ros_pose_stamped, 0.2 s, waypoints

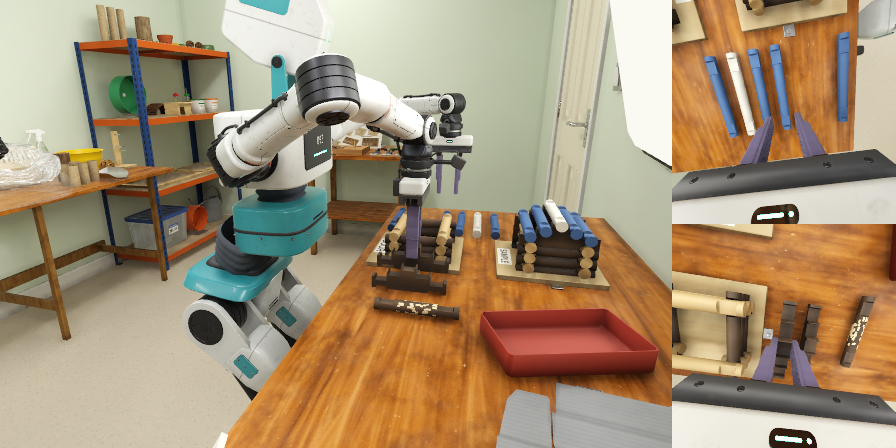R 394 -114 69, 0 0 -100, -3 -100 0, 23. L 445 353 106, 0 0 -100, -100 4 0, 40. Base. Camera 489 -1011 404, -28 92 -29, 96 28 -2
right_pose: {position: {x: 0.3944, y: -0.1139, z: 0.0694}, orientation: {x: -1.000, y: 0.015, z: 0.002, w: 0.002}}
right_gripper: {position: 0.0233}
left_pose: {position: {x: 0.4454, y: 0.3530, z: 0.1060}, orientation: {x: -0.694, y: 0.720, z: 0.000, w: 0.000}}
left_gripper: {position: 0.0399}
base: {forward: 0.0000, left: 0.0000, turn_left: 0.000}

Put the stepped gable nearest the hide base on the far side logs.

right_pose: {position: {x: 0.3954, y: -0.0975, z: 0.1165}, orientation: {x: -1.000, y: 0.016, z: 0.002, w: 0.002}}
right_gripper: {position: 0.0183}
left_pose: {position: {x: 0.4455, y: 0.3530, z: 0.1063}, orientation: {x: -0.694, y: 0.720, z: 0.000, w: 0.001}}
